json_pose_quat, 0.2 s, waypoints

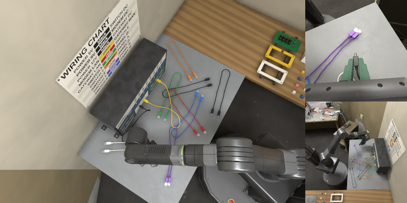R 458 416 829, -50 4 -86, 8 100 0, 12. Base. Camera 436 434 1878, 23 -20 -95, -68 -73 -1
{"arm": {"position": [0.458, 0.416, 0.829], "rotation": [0.261, -0.041, -0.965, -0.010], "gripper": 0.012}, "base": [0.000, 0.000, 0.000]}

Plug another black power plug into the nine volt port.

{"arm": {"position": [0.474, 0.409, 0.832], "rotation": [0.258, -0.174, -0.949, -0.046], "gripper": 0.000}}
